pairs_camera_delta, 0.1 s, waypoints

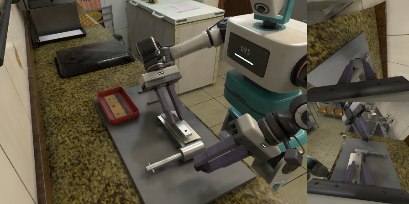R 73 53 738, 36 92 -18, -90 29 -33, 24. L 129 157 588, -71 53 47, -70 -51 -50, 36. Base. Camera 543, -5 -82 -58

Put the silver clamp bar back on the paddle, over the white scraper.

R: position x=+0 y=+4 z=+3 grip=-24 | L: position x=+0 y=+0 z=-1 rotation rx=-0.2 ry=+0.3 rz=-0.3 grip=-35
